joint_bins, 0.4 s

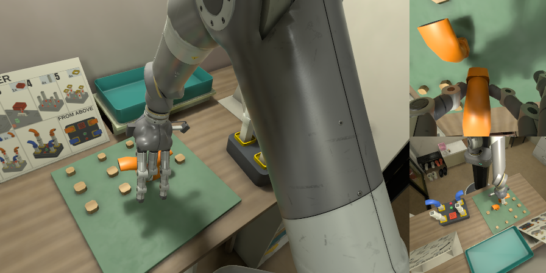R joints -49 32 -12 107 18 51 150, 428 395 120, -13 22 -97, -84 -54 0, 31, tips 0 -28 175, 30 100 174, 0 26 177, -30 98 175. Torso joints 843. Camera -29 191 706, 73 6 -69, 16 -98 8

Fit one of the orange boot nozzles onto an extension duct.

144 109 118 116 100 171 107 28 128 128 128 128 125 129 128 128 128 128 125 129 128
